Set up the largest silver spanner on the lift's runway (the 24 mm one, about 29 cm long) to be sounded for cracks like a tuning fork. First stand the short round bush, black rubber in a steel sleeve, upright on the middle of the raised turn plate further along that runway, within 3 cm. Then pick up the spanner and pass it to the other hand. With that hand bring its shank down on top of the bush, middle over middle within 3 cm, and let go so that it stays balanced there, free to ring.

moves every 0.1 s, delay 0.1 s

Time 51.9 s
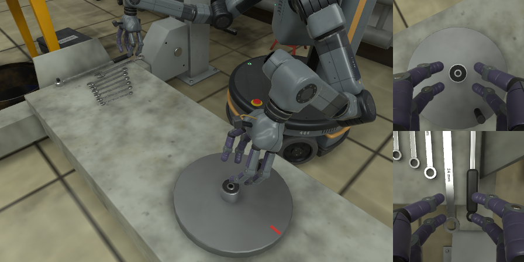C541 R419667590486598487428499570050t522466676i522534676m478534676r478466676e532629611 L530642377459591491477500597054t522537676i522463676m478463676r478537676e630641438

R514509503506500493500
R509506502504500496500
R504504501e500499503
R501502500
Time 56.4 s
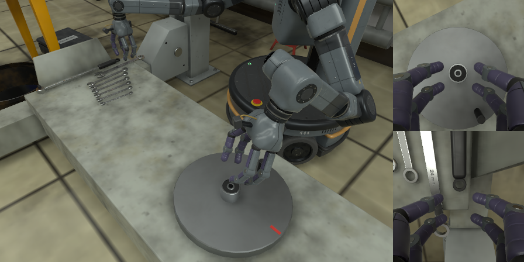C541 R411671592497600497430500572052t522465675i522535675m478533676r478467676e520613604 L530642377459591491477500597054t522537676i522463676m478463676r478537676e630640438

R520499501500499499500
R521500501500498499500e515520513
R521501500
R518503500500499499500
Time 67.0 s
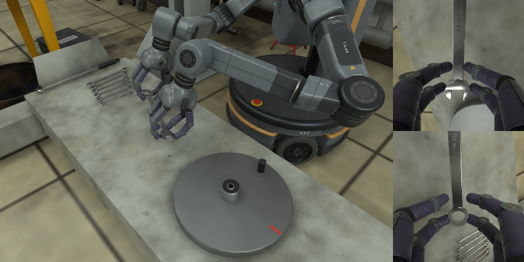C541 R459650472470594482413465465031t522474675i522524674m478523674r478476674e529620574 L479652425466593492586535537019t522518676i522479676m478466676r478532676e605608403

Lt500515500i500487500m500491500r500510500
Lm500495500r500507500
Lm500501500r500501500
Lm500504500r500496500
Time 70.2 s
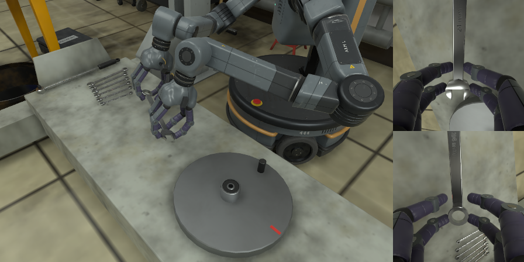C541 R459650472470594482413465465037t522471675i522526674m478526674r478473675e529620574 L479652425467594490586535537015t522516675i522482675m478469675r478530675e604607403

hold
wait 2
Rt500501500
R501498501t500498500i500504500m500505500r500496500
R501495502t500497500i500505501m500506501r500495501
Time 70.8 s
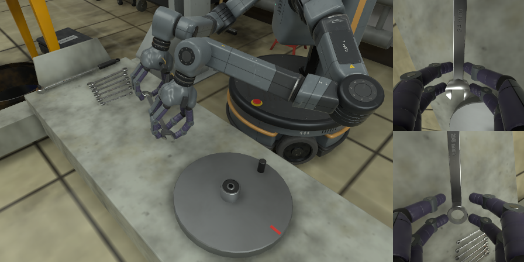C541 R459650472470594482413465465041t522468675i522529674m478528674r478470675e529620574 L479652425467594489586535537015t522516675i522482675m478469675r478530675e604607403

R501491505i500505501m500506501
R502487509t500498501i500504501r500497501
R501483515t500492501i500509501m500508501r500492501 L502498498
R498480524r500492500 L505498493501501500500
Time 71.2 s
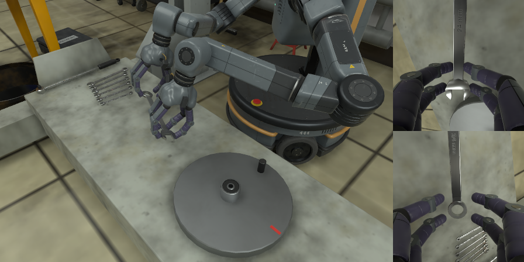C541 R459646474470593482413465465050t522465675i522534675m478534675r478466676e529620575 L479652425467594489586535537015t522516675i522482675m478469675r478530675e604607403

R495480531m500506500 L512498484501502498500
R492482536m500503500 L520499474502502496500
R491484536 L525499467503503495500
R492486532 L529498461503503494500
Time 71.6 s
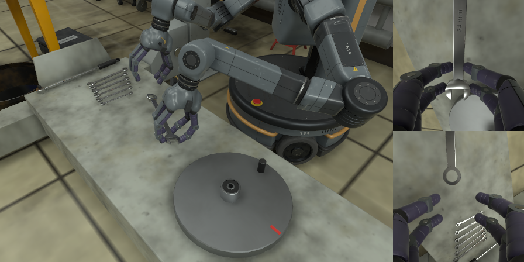C541 R457637489469593481413464465065t522458676i522542676m478542676r478458676e527622586 L486651416470595492589531534014t522516675i522482675m478469675r478530675e611613407

R494490525 L532498458502504494500e519507508
R496493517 L533498457502504494500
R498496509 L533498457503503493500
R499498503 L532497456503503493500
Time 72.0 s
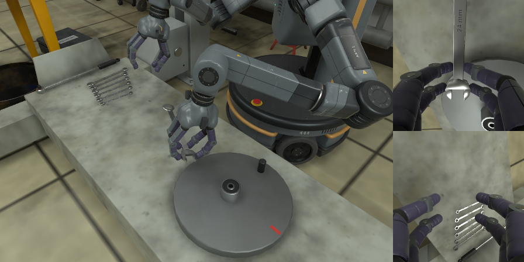C541 R454633498470593482413465465065t522458676i522542676m478542676r478458676e526622590 L498651400477597495592523530014t522516675i522482675m478469675r478530675e618616410

L531497456503504493500
L532497457503504493500
L532497457502504493500e504493497
L532497457502504493500e503490496
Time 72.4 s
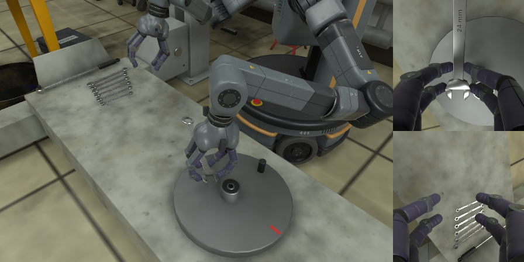C541 R454633499470594482413465465065t522458676i522542676m478542676r478458676e526622591 L513650381487599501596513525014t522516675i522482675m478469675r478530675e621616411

L530497460502503493500e500491495
L527498464502503494500e499492495
L521499471502502495500e499493496
L514498481501501497500e498494497
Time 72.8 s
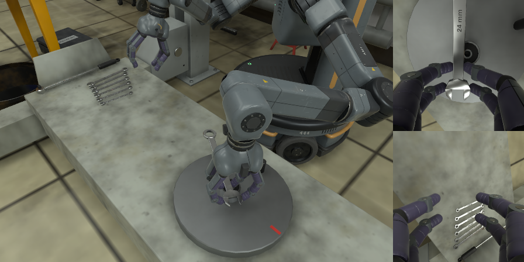C541 R454633499470594482413465465065t522458676i522542676m478542676r478458676e526622591 L528650362497600504598502520014t522516675i522482675m478469675r478530675e622612409

L508497490
L503498496
hold
L499499501501500500500
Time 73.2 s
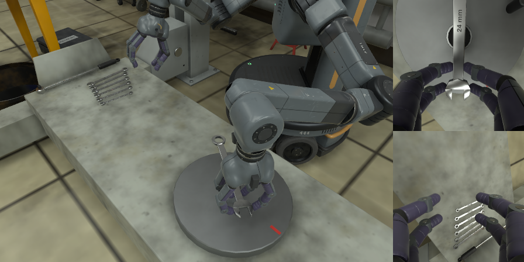C541 R454633499470594482413465465065t522458676i522542676m478542676r478458676e526622591 L531650358499600505598500519014t522516675i522482675m478469675r478530675e621611409

L500499501
L500500499
L501502497
L501505495
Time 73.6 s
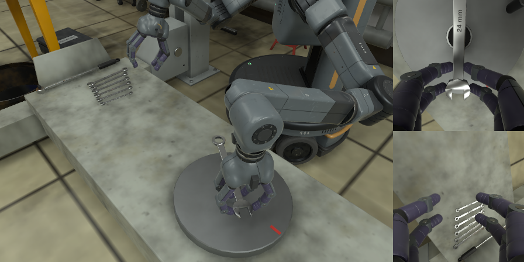C541 R454633499470594482413465465065t522458676i522542676m478542676r478458676e526622591 L531650358499600505598500519014t522516675i522482675m478469675r478530675e621611409

L502508492
L502510491
L501511492
L501510495501500500500
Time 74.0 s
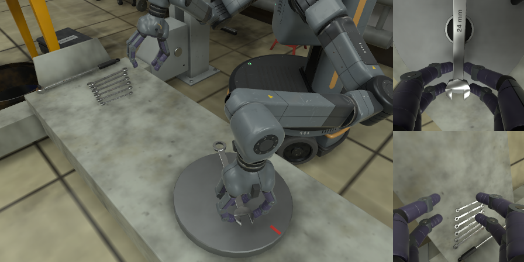C541 R454633499470594482413465465065t522458676i522542676m478542676r478458676e526622591 L532654354499600505598500519014t522516675i522482675m478469675r478530675e621611409

L501508498
L500505499
L500502500
L500501500
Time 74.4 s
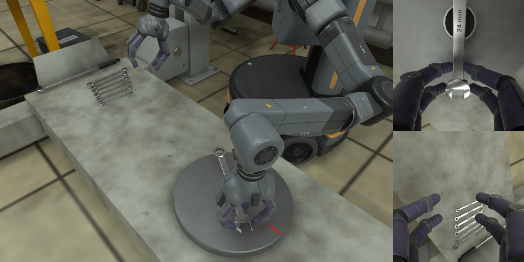C541 R454633499470594482413465465065t522458676i522542676m478542676r478458676e526622591 L532658353500600505598499519014t522516675i522482675m478469675r478530675e621611409

hold
hold
hold
L500499501500500500500t500489496i500517494m500517496r500484496
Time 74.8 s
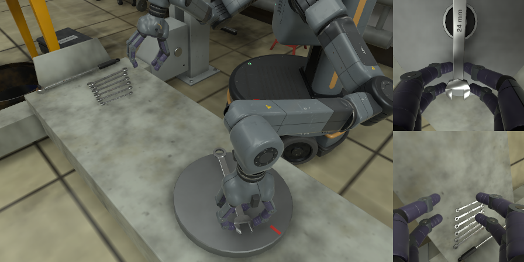C541 R454633499470594482413465465065t522458676i522542676m478542676r478458676e526622591 L532659353499600505598499519014t522516675i522482675m478469675r478530675e621611409

Lt500500499i500501500m500501500r500499500
Lt500501500i500499500m500499500r500501500
L501500500t500502500i500498500m500498500r500502500
Lt500503500i500497500m500497500r500503500
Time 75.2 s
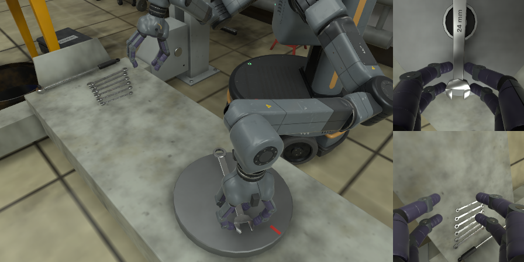C541 R454633499470594482413465465065t522458676i522542676m478542676r478458676e526622591 L532659353500600505598500519019t522518675i522480676m478467676r478532675e621611409

Lt500513500i500488500m500492500r500508500
Lt500520500i500480500m500486500r500515500
Li500484500m500490500r500510500
Lt500508500m500497500r500504500
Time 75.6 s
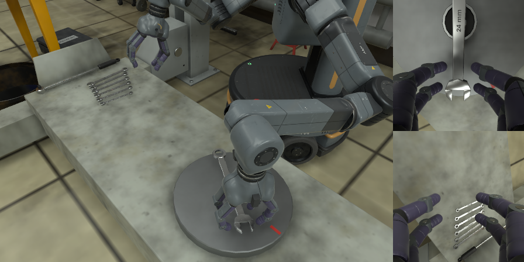C541 R454633499470594482413465465065t522458676i522542676m478542676r478458676e526622591 L532659353500600505598499519050t522535676i522466676m478457676r478543676e621612409

Lm500503500r500497500
L500498500t500508500i500492500m500496500r500504500
L500495500m500497500r500503500
L500490501
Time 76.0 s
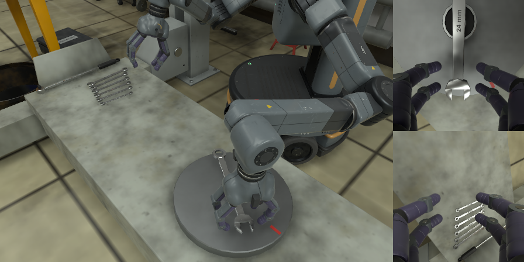C541 R454633499470594482413465465065t522458676i522542676m478542676r478458676e526622591 L532658353500600505598499519070t522545676i522456676m478453676r478546676e621611409

L500484502499500501500
L502477504497500501500
L505472509495500502500e511501504
L507467515492500504500e518505509
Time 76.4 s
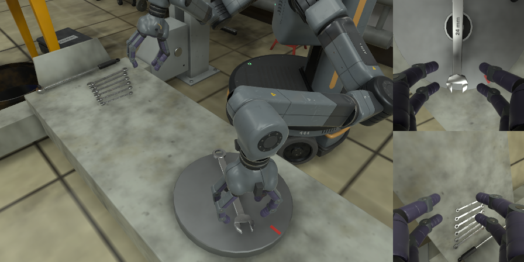C541 R454633499470594482413465465065t522458676i522542676m478542676r478458676e526622591 L533648355497600501598503519074t522547675i522454676m478453676r478547676e623612410

L510464521489500505500e521510514
L511465522488500506500e521511516
L510470520489500505500
L508477516491500504500
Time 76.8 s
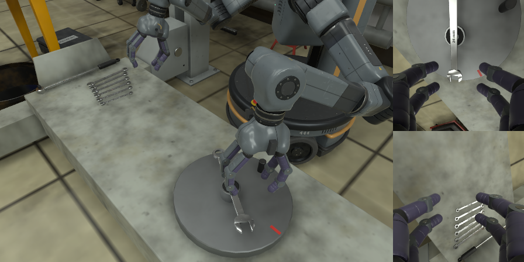C541 R454633499470594482413465465065t522458676i522542676m478542676r478458676e526622591 L537633363488598483597515518074t522547675i522454676m478453676r478547676e632616417

L505485511494500502500
L503492506498500501500
L501497502
hold
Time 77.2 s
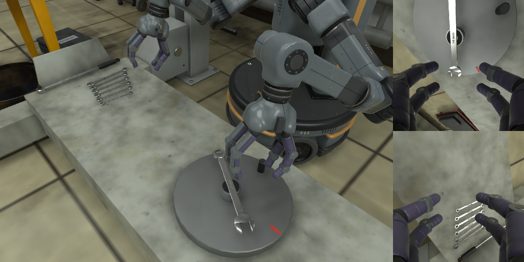C541 R454633499470594482413465465065t522458676i522542676m478542676r478458676e526622591 L539629366486596477597518517074t522547675i522454676m478453676r478547676e635618419

hold
hold
hold
hold
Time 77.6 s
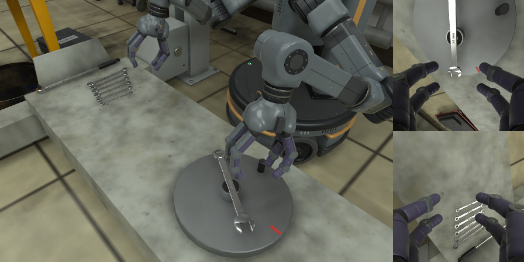C541 R454633499470594482413465465065t522458676i522542676m478542676r478458676e526622591 L538629366486596478597518517074t522547675i522454676m478453676r478547676e635618419

hold
hold
hold
hold
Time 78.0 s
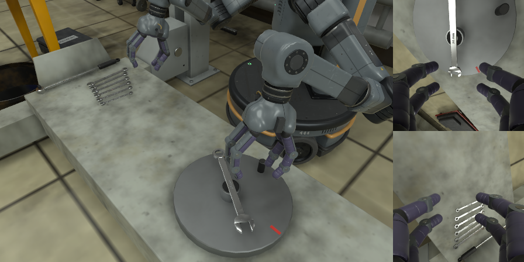C541 R454633499470594482413465465065t522458676i522542676m478542676r478458676e526622591 L538629366486596478597518517074t522547675i522454676m478453676r478547676e634618419

done
